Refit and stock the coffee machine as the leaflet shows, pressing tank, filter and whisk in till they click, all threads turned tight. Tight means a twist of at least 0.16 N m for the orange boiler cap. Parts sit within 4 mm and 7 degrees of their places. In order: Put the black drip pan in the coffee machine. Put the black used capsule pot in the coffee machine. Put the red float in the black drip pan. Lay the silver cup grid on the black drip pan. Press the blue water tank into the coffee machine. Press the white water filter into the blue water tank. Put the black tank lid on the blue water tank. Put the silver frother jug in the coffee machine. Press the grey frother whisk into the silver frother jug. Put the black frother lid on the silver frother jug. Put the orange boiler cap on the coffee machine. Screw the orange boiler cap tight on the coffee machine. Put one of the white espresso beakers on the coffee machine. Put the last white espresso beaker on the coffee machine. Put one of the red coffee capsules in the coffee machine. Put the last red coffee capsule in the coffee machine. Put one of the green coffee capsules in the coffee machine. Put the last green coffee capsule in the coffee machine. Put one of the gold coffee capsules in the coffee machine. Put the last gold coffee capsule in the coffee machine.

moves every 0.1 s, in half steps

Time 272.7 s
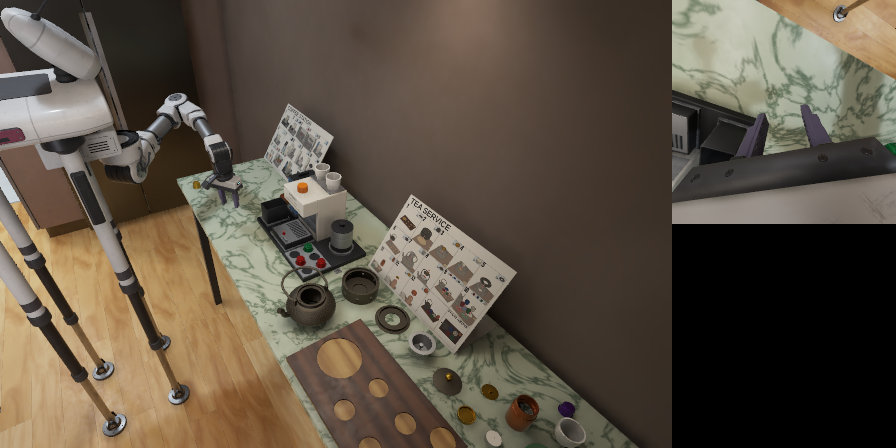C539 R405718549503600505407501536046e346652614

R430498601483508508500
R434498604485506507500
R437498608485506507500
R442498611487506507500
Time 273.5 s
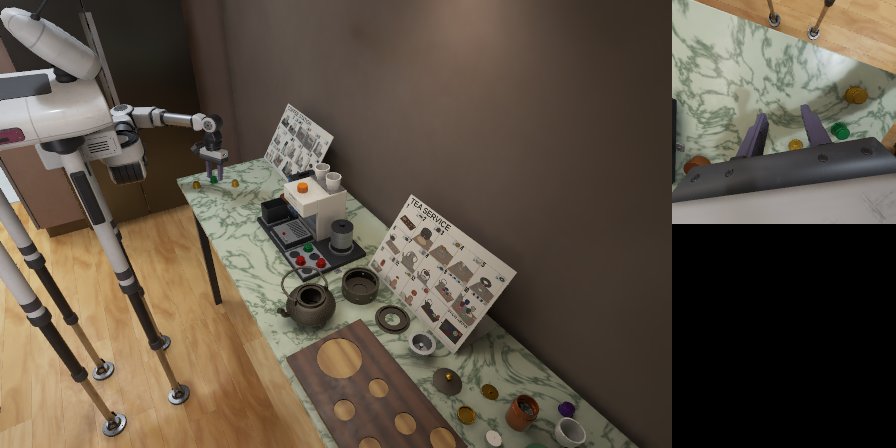C539 R379717595493598484410501544046e293663610

R451508615497504503500
R453516606498502502500
R461526594498500502500
R474532567
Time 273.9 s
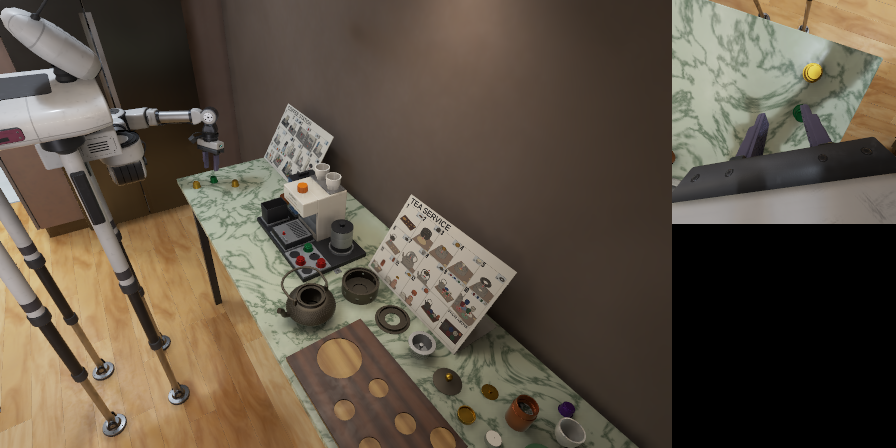C539 R369720617492598480411502546046e287666607

R486534540502500502500
R496526517
R499518506
R500508502
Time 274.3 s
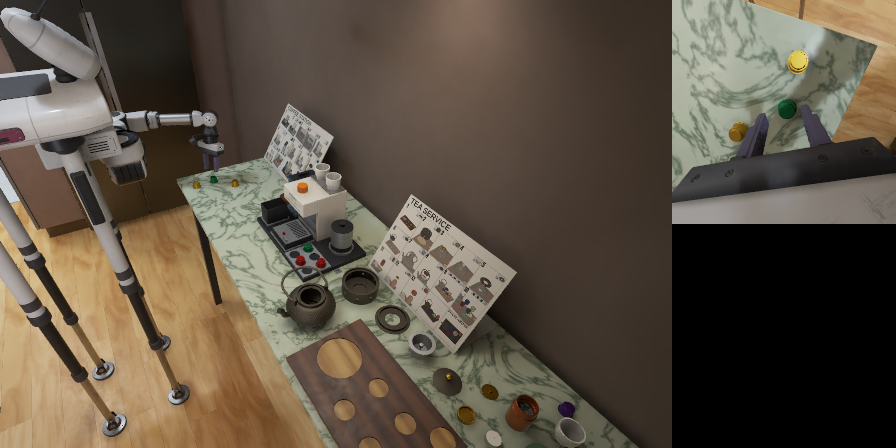C539 R367726622491598481411501546046e286669607

hold
hold
hold
R500502500
hold
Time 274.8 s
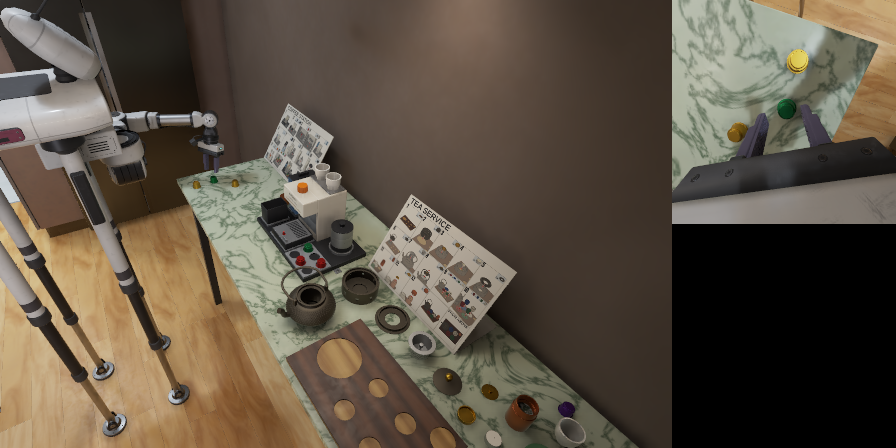C539 R367726622491598481411501546046e286669607

hold
hold
R500512502
R501526504
R503538505500500502500
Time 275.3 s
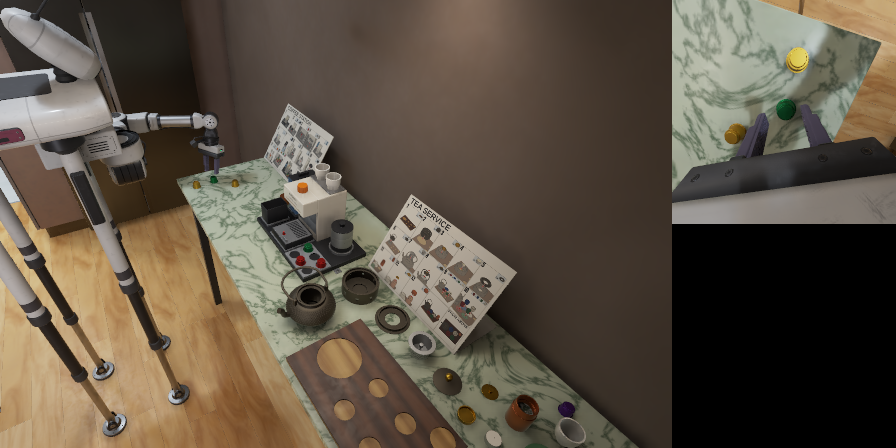C539 R367729623491598481411501546046e286670607

R503544503502500502500
R500540502
R500528500
R500516500
